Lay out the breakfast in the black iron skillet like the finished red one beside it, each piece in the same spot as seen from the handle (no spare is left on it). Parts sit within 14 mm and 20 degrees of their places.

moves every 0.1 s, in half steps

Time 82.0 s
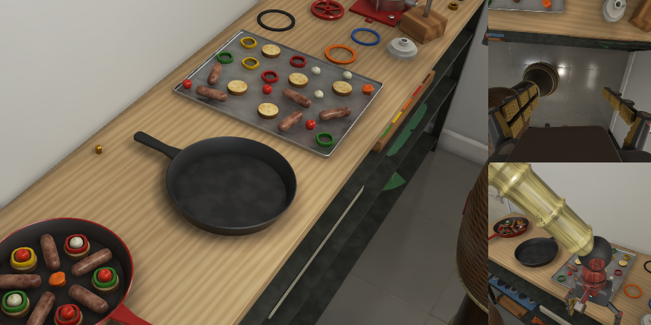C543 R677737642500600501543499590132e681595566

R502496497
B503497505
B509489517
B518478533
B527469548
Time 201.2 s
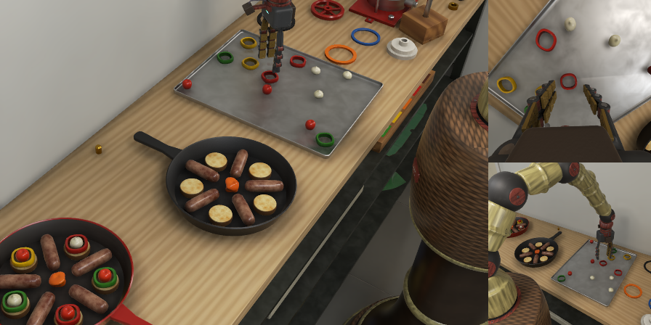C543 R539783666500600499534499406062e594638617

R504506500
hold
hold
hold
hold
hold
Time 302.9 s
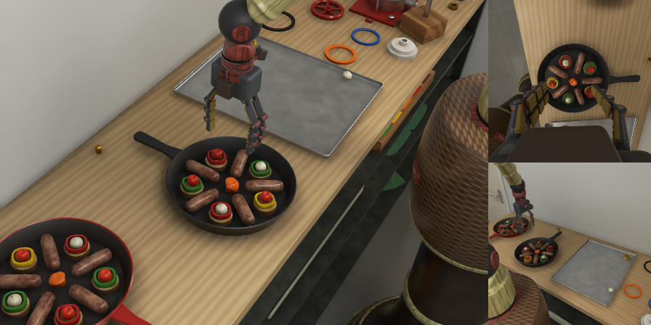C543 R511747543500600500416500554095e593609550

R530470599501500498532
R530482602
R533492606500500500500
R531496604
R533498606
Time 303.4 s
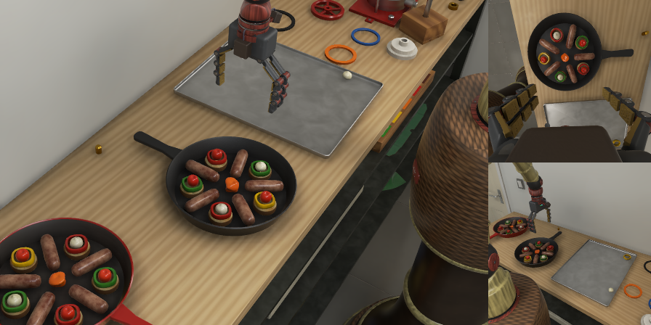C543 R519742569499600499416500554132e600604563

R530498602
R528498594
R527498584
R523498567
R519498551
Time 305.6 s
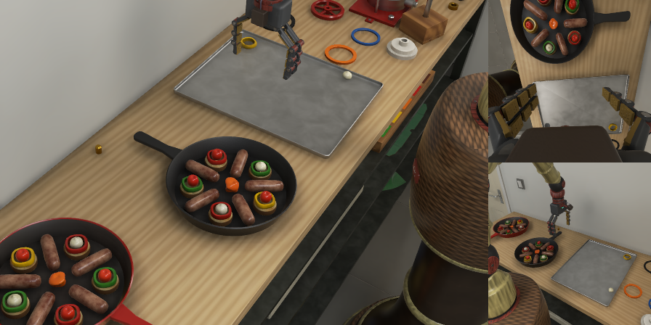C543 R528742601500600500416500554132e603604575

hold
hold
hold
hold
hold
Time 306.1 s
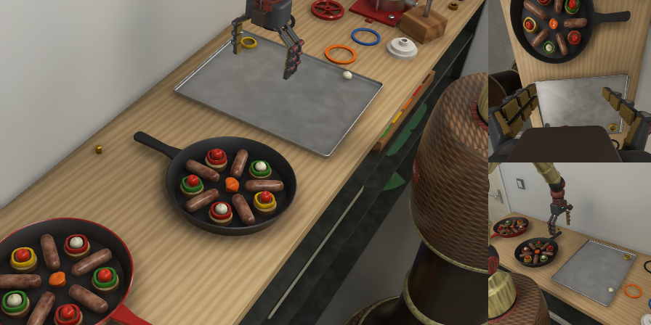C543 R528742601500600500416500554132e603604575

done
